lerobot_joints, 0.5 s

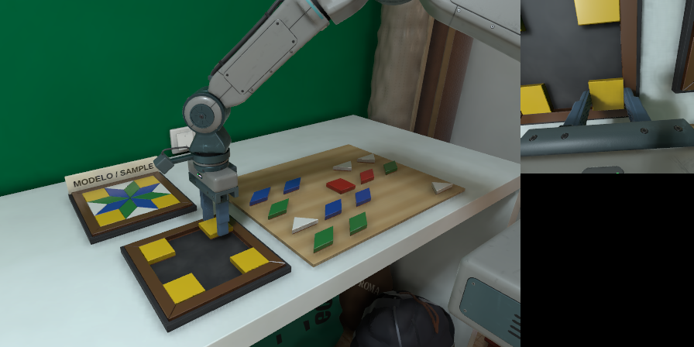R joints -23 59 18 79 -22 46 -41, 565 341 31, 0 -1 -100, 100 0 0, 49. Torso joints 480. Base. Camera 14 617 418, 75 -52 -42, -57 -82 0
{"j1.pos": -23.1, "j2.pos": 58.6, "j3.pos": 18.3, "j4.pos": 78.9, "j5.pos": -22.2, "j6.pos": 46.2, "j7.pos": -41.1, "grip.pos": 44, "t1.pos": 479.9, "forward.pos": 0.0, "left.pos": 0.0, "turn_left.pos": 0.0}

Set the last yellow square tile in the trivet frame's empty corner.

{"j1.pos": -23.1, "j2.pos": 58.7, "j3.pos": 18.2, "j4.pos": 78.8, "j5.pos": -22.3, "j6.pos": 46.2, "j7.pos": -41.1, "grip.pos": 58, "t1.pos": 479.9, "forward.pos": -0.1, "left.pos": 0.0, "turn_left.pos": 0.0}
